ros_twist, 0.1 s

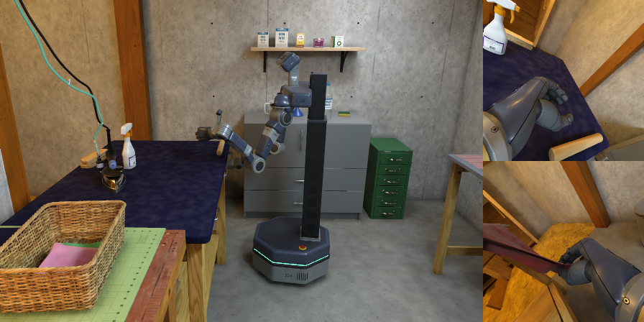R 621 -129 614, 70 66 -28, 69 -73 0, 0, tips 16 43 123, 21 57 125, 5 57 124, -12 52 122, -28 53 109. L 482 318 1001, 13 -93 -34, -99 -14 0, 30, tips 15 -24 125, 21 -69 125, 4 -69 126, -13 -70 122, -27 -72 109. Base. Camera -63 2274 1511, 17 -93 -32, -98 -18 0

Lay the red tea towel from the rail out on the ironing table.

right_twist: {linear: {x: 0.000, y: 0.000, z: 0.000}, angular: {x: 0.00, y: 0.00, z: 0.00}}
right_gripper: {position: 0.005}
right_thumb: {thumb_x: -0.005, thumb_y: -0.090, thumb_z: 0.015}
right_index: {index_x: 0.004, index_y: 0.065, index_z: 0.010}
right_middle: {middle_x: -0.005, middle_y: 0.045, middle_z: 0.005}
right_ring: {ring_x: 0.000, ring_y: 0.061, ring_z: 0.000}
right_little: {little_x: 0.000, little_y: 0.042, little_z: 0.000}
left_twist: {linear: {x: 0.000, y: 0.000, z: 0.000}, angular: {x: 0.00, y: 0.00, z: 0.00}}
left_gripper: {position: 0.029}
left_thumb: {thumb_x: 0.000, thumb_y: 0.000, thumb_z: 0.000}
left_index: {index_x: 0.000, index_y: 0.000, index_z: 0.000}
left_middle: {middle_x: 0.000, middle_y: 0.000, middle_z: 0.000}
left_ring: {ring_x: 0.000, ring_y: 0.000, ring_z: 0.000}
left_little: {little_x: 0.000, little_y: 0.000, little_z: 0.000}
cmd_vel: {linear: {x: 0.000, y: 0.000}, angular: {z: 0.00}}
